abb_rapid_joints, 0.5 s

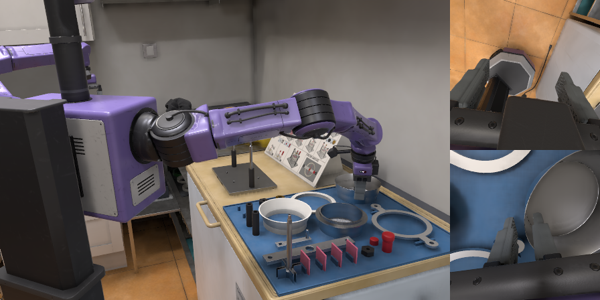R joints 115 65 33 62 103 67 -133, 537 -599 52, 18 3 -98, 97 13 18, 24. L joints 158 60 32 99 82 112 -148, 470 380 292, 0 0 -100, 70 -71 0, 94. Torso joints 688. Base. Camera -587 -645 567, 87 38 -32, 39 -92 -5
T_ROB_R: MoveAbsJ [115.4,65.2,33.0,61.9,103.3,67.2,-132.7], vmax, fine, tool0;
T_ROB_R: g_MoveTo 23.9;
T_ROB_L: MoveAbsJ [157.9,59.9,31.7,99.3,81.8,111.6,-147.9], vmax, fine, tool0;
T_ROB_L: g_MoveTo 94.0;
Set_torso [687.7];
Set_base [0.0,0.0,0.0];

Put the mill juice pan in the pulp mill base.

T_ROB_R: MoveAbsJ [114.9,65.0,33.1,61.9,103.3,66.3,-132.1], vmax, fine, tool0;
T_ROB_R: g_MoveTo 0.0;
T_ROB_L: MoveAbsJ [157.8,59.8,31.8,99.3,81.8,111.6,-147.9], vmax, fine, tool0;
